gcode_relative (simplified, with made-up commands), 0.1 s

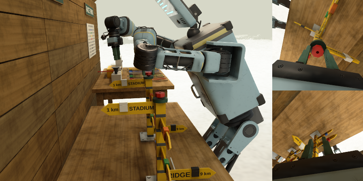R 533 -145 458, -8 5 -100, -38 -92 -2, 28. L 360 1 384, 0 1 -100, 98 21 0, 44. Base. Camera 461 1353 610, -2 -97 -23, -100 3 -4

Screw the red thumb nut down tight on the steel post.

T2 G91 G1 X-0.1 Y0.8 Z-0.9 A0.0 B0.1 C0.6 S43.5
